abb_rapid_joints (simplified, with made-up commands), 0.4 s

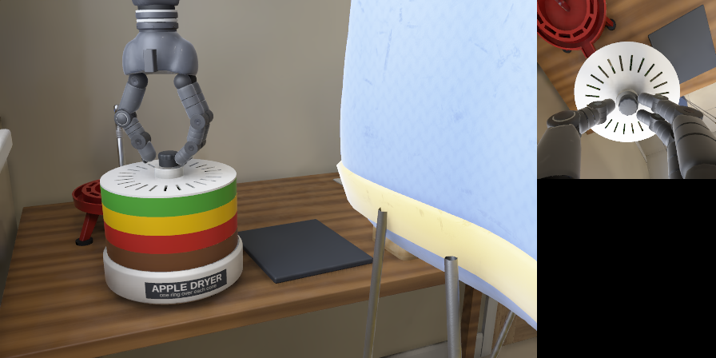R joints 120 -5 -128 107 -44 18 -36, 624 168 217, 0 -1 -100, -57 -82 1, 36, tips 0 -30 177, 15 28 178, -15 28 178. Torso joints 768. Base. Camera -141 389 400, 85 -44 -28, -46 -89 0
MoveAbsJ [120.2,-4.8,-128.0,107.2,-44.3,18.2,-36.0], v10, fine, tool0;
g_MoveTo 35.5;
Set_thumb [0.0,-30.0,177.0];
Set_index [15.2,27.9,178.3];
Set_middle [-15.2,28.1,178.0];
Set_torso [768.1];
Set_base [0.0,0.0,0.0];

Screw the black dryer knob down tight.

MoveAbsJ [125.2,-8.9,-133.9,108.2,-35.0,19.7,-81.3], v60, fine, tool0;
g_MoveTo 35.9;
Set_thumb [0.0,-30.0,176.9];
Set_index [15.2,28.0,178.2];
Set_middle [-15.2,28.2,177.9];
